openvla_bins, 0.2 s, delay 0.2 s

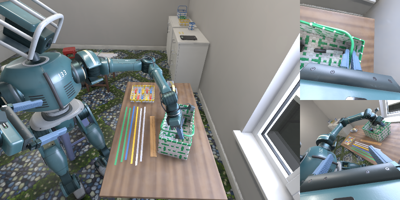R -296 51 459, 45 -23 86, 72 66 -20, 110. L 158 179 780, 33 90 30, -26 39 -88, 7. Camera 770, 1 -78 -63

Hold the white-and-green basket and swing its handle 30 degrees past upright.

156 143 147 117 147 144 162 128 141 111 128 128 128 0
